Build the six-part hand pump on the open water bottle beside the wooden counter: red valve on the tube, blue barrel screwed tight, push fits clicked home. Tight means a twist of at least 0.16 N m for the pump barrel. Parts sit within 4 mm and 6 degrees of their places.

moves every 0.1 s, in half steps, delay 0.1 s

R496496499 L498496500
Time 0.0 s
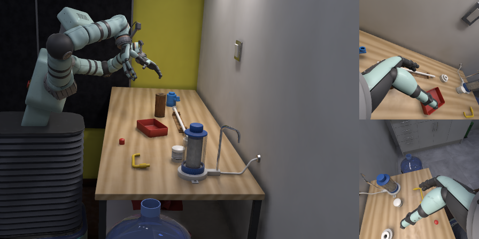C518 R467574628573568502462543418081t513490603i518589604m503590605e398551593 L473598745513532406413458473081t513510603i518411604m503411605e399613822

R494490499e493484507 L496490499e498486502
R492476498500500498500e473456515 L494474499500500498500e486456508
R490458498e463430521 L492454500e480432506
R488446498e463418525 L491444502e480424500
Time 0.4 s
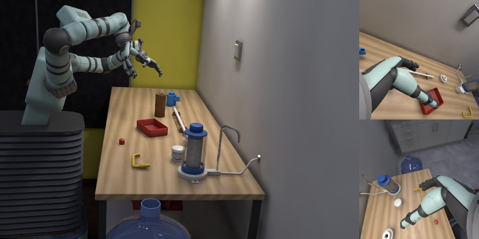C518 R467570628574568502462544418081t513490603i518589604m503590605e395546595 L473594744513532406413459473081t513510603i518411604m503411605e398608823

R492444498e468418528 L494444501e482426497
R498454500e481428523 L498456500e485438495
R502460500e486436518 L502462500e487446491
R502462500e488438518 L502464500e487450491
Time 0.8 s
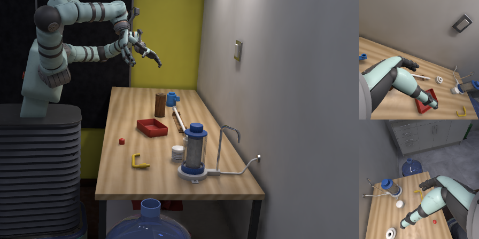C518 R466559627574568502462544418081t513490603i518589604m503590605e387529600 L472582744513532406413459474081t513510603i518411604m503411605e393592823

R500462500e488438518 L500464500e487452491
R498462500e490436520 L500464502e489450492
R500468502e494438521 L500470502e489452492
R502482502e501454516 L500484500e491466492
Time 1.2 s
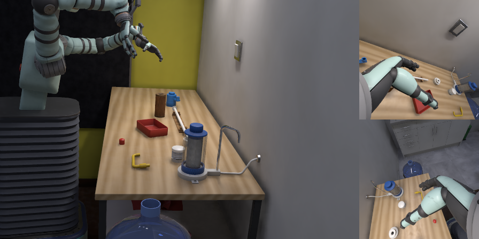C518 R466551628574568502462544418081t513490603i518589604m503590605e383515604 L472575745513532406413459474081t513510603i518411604m503411605e391580821

R502496500500500502500 L502498500
L502502500500500502500
L500498500
hold
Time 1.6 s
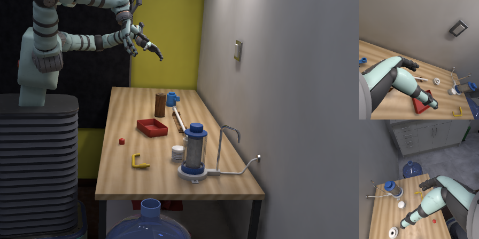C518 R467551628573569502461543418081t513490603i518589604m503590605e384508607 L473575745513532406413458474081t513510603i518411604m503411605e389576820

hold
B499497503
B496489515
B492476531
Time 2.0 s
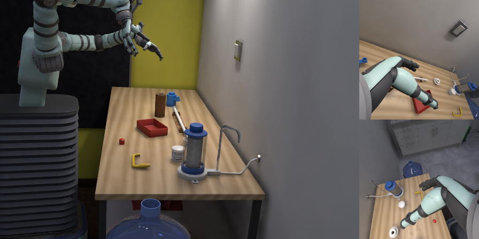C518 R468550629573568502462543418081t513490603i518589604m503590605e384509606 L472574745514532406413458473081t513510603i518411604m503411605e389576820

B489463546
B487454557
B485449563
B485447565
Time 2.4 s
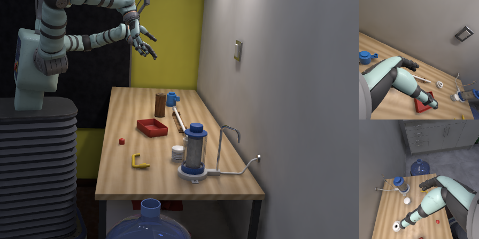C518 R477550630572568514475543413081t513490603i518589604m503590605e395509597 L464574746528532410418459460081t513510603i518411604m503411605e373575810

B486450562
B488458553
R498496508 B490468540
B494481525
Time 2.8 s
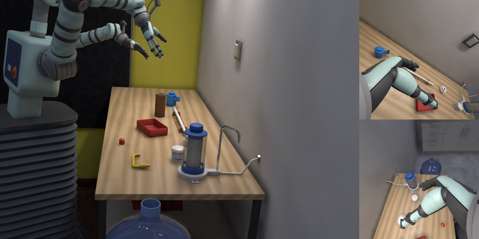C518 R489551633568569526491543410081t513490603i518589604m503590605e415509587 L455574745543533416427458446081t513510603i518411604m503411605e352576791

hold
hold
hold
hold
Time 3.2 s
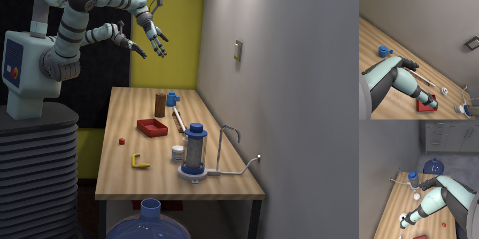C518 R489550636567568528494543410081t513490603i518589604m503590605e419508586 L453574747546532417428458444081t513510603i518411604m503411605e348576787

hold
hold
hold
hold
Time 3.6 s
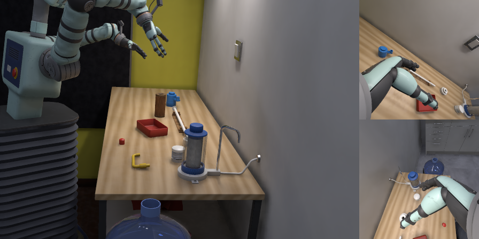C518 R490550634567568528493543410081t513490603i518589604m503590605e419509585 L453574746546532417428458444081t513510603i518411604m503411605e348576787

hold
hold
hold
R500500500504498501500
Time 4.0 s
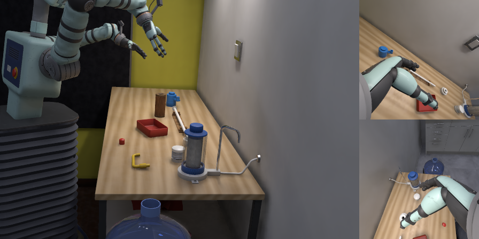C518 R490550635567568528493543410081t513490603i518589604m503590605e419509585 L453574746546532417428458444081t513510603i518411604m503411605e348576787

R503508507512496502500e511506496
R507514518520496504500e516510491
R509522528529494506500e523520486
R511526539541490508500e528528479
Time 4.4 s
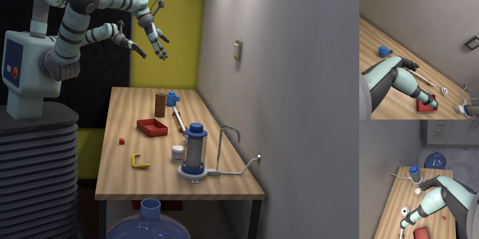C518 R491553638565566537495553415081t513490603i518589604m503590605e421510583 L453574746546532417428458444081t513510603i518411604m503411605e348576787

R513528551553490512500e536536472
R511526561562492514500e543542469
R509520569574496518500e545552466
R508508577585500523500e548564464
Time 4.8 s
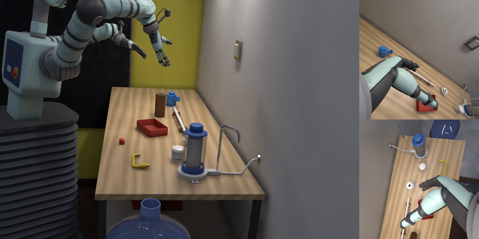C518 R494559652556550566492583444081t513490603i518589604m503590605e428517578 L453574746546532417428458444081t513510603i518411604m503411605e348576787

R509492579596506529500e550574465
R514476574605512537500e551584467
R523460561612520544500e550594471
R534452543616526551500e549604477
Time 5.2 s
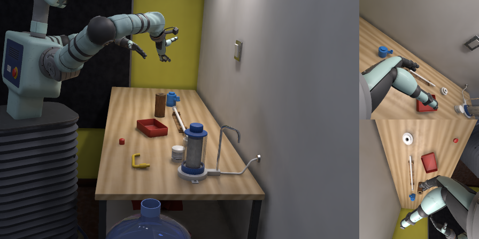C518 R497556669556505583468593516081t513490603i518589604m503590605e439533570 L453574746546532417428458444081t513510603i518411604m503411605e348576787

R549450520619532560500e546612482
R567458491617536569500e541620490
R582480467615540577500
R593514451613544581500
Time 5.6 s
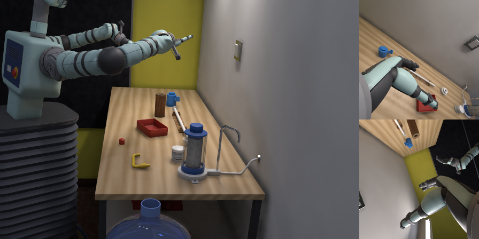C518 R512546671581476553452523585081t513490603i518589604m503590605e448555567 L453574746546532417428458444081t513510603i518411604m503411605e348576787

R595550439606546586500
R586588435597548588500
R568626442587548588500
R546652454577548588500e502612541
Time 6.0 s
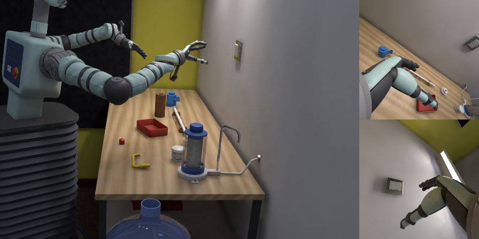C518 R533562656598514512499436577081t513490603i518589604m503590605e453581570 L453574746546532417428458444081t513510603i518411604m503411605e348576787

R521664467569546587500e497596546
R500656478575542586500e491596549
R489642486586542584500e484594554
R477630493585544577500e479586555
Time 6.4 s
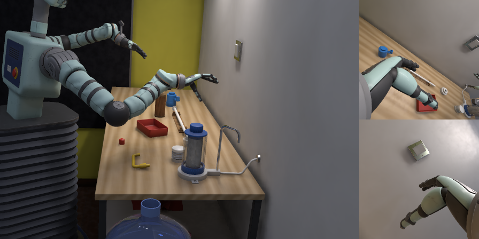C518 R536599649572569509566428522081t513490603i518589604m503590605e451604578 L453574746546532417428458444081t513510603i518411604m503411605e348576787

R467616500575542567500e476574552
R462600507562538559500e474562548
R462582509549534550500e477548544
R464566509539528542500e481538537
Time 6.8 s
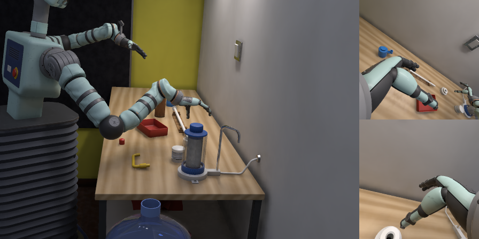C518 R529624651539585535590472468081t513490603i518589604m503590605e445621589 L453574746546532417428458444081t513510603i518411604m503411605e348576787

R469550510528522532500e486528530
R478532508516514521500e492518521
R487514504508508512500e497508514
hold
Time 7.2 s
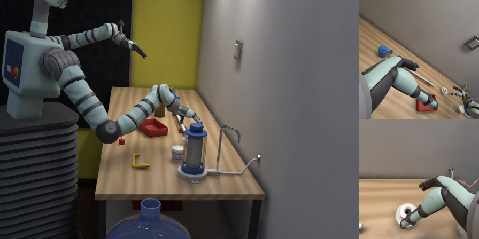C518 R523635653526585546588499452081t513490603i518589604m503590605e441627594 L453574746546532417428458444081t513510603i518411604m503411605e348576787

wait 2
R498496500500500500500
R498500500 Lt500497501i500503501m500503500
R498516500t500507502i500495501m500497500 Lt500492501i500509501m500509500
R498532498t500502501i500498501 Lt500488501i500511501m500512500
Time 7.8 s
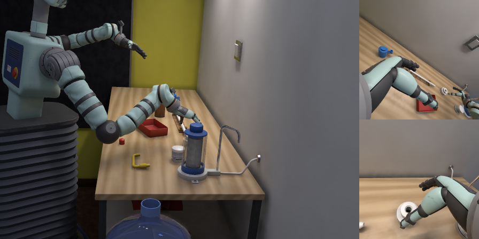C518 R522635653526585547587500451081t513490603i518589604m503590605e441628595 L453574746546532417428458444081t513510603i518412604m503411605e348576787

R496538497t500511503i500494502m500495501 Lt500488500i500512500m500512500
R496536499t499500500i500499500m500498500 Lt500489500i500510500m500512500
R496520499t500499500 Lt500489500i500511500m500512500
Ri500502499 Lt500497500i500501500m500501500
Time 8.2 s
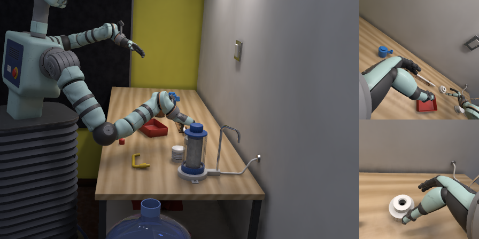C518 R522644653526585547587500451075t512497605i518584606m503585606e438630594 L453574746546532417428458444057t513496605i518427606m503426605e348576787

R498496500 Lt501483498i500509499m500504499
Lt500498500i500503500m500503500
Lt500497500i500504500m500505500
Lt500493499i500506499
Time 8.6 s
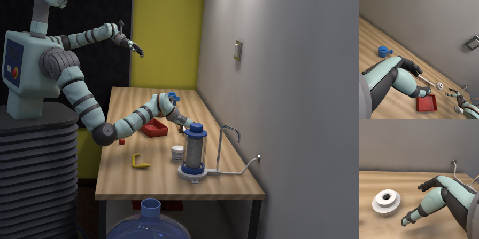C518 R522645653526585547587500451078t512493604i518582606m503585605e438630594 L453574746546532417428458444037t513483604i518435605m503432605e348576787

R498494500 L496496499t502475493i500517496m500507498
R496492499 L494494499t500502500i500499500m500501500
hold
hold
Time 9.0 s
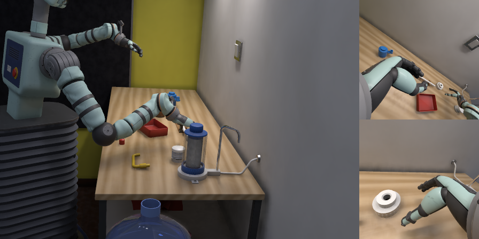C518 R522644653526584547587500451078t512493604i518582606m503585605e438630594 L453574746546532417428458444017t514471602i518445604m504438604e348575787

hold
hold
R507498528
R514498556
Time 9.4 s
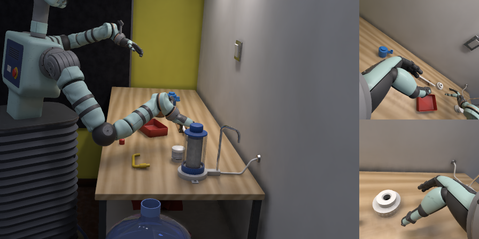C518 R522644653526585547587500451078t512493604i518582606m503585605e438630594 L453574746546532417428458444037t513485604i518436605m503436605e348575787

R516498564
R515498560500498500500e525492548
R507496536e517492526
hold
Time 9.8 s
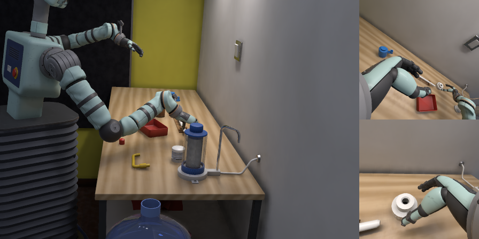C518 R526645667525585547588500452078t512493604i518582606m503585605e444629606 L453574746546532417428458444037t513485604i518436605m503436605e348575787

hold
hold
R500512502500502500500
R503528507
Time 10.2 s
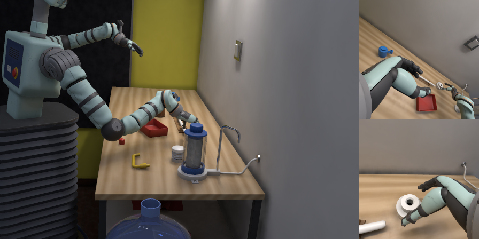C518 R526644667525585547588500452078t512493604i518583606m503585605e444629606 L453574746546532417428458444037t513485604i518436605m503436605e348575787

R504534509
R502532509t500503500i500502499m500497500
R501526506t500504501m500499500 L498496498
R501518504t500518502i500493501m500494500
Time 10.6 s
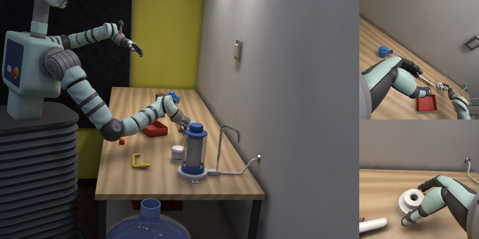C518 R527653669526585547587500451075t513495605i518582606m503584605e443630608 L453574746546532417428458444037t513485604i518436605m503436605e348575787

R500508502t500500499i500501499m500499500
Rt500503500m500498500
Rt500504500i500502499
Rt500509501i500499500m500497500
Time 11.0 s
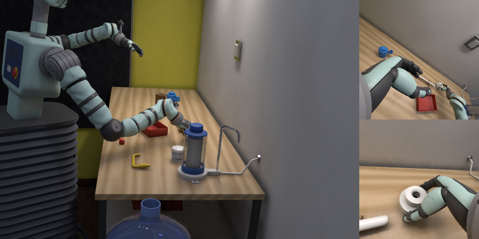C518 R527655670526585547587500451070t513498605i518579607m504582605e443630608 L453574746546532417428458444037t513485604i518436605m503436605e348575787

R498498500t500509501m500497500
Rt500510501i500497500m500497500
Rt500511500i500496500m500497500
R498496500t500512500i500495500
R500486500t500513500i500494500m500497500
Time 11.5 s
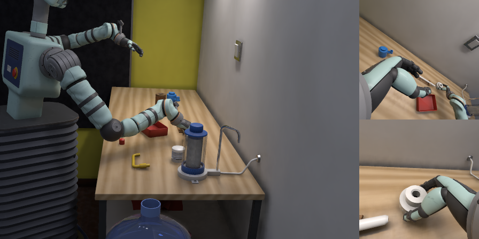C518 R527655670526585547587500451065t513501605i518579607m504577605e443630608 L453574746546532417428458444037t513485604i518436605m503436605e348575787

R500472500t500515500i499493500m500497500
R498450500t501516500i499492500m500497500e512488502
R498432498t502518500i499491500e518486503
R498428498t502519500i500491500m500497500e517486509
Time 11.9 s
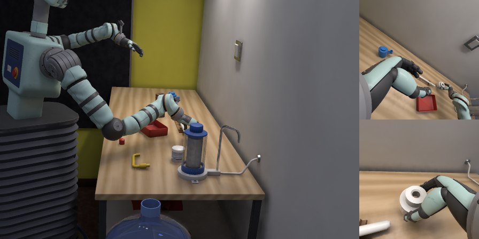C518 R528647670526585547587500451063t512501605i517578607m504575605e444629608 L453574746546532417428458444037t513485604i518436605m503436605e348575787

R498440500t503521500i500490500e514488511
R498464500t503522499i500490500
R498488500t503523499i499489500
R498494500t502525499i499489500m500497500
